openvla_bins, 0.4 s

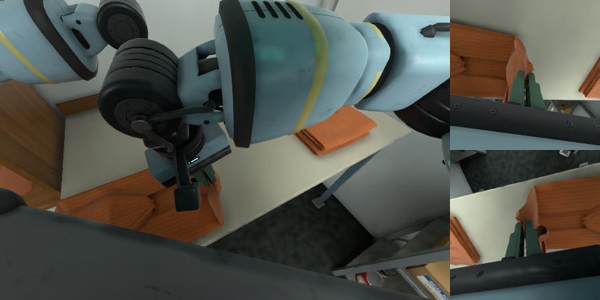R -33 54 344, 20 53 82, -87 49 -10, 5. L -124 -97 462, 20 53 83, 87 -48 10, 5. Base. Head 12 52. Camera 1351, 0 -62 -78

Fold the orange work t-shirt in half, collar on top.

139 122 133 128 128 126 16 139 122 133 128 128 128 15 118 138 127 128 128
